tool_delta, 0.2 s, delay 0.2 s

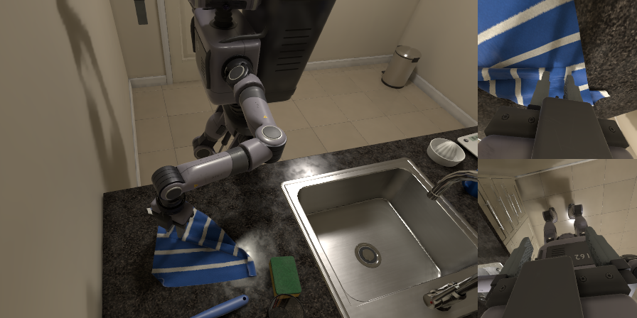R -288 402 985, 0 100 0, -29 0 96, 94. L -121 734 397, -1 100 0, -91 -1 42, 28. Camera 1677, 5 74 67, 100 -7 0

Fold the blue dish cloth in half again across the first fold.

L500500514
